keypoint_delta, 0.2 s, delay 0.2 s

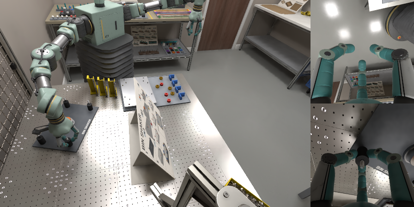R -370 709 466, 0 100 -1, 5 1 100, 22, tips 0 -19 146, 17 9 146, -17 9 146. L 297 471 1251, 0 100 0, -84 0 -55, 37, tips 0 27 146, 23 -13 147, -23 -13 146. Base. Camera 767, 4 69 72, 100 -6 0

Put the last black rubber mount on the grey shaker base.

R500514500500499504500499495t500500499i500499499m501499499 L500500500496500498504500503i499501500m500500500 B500500500
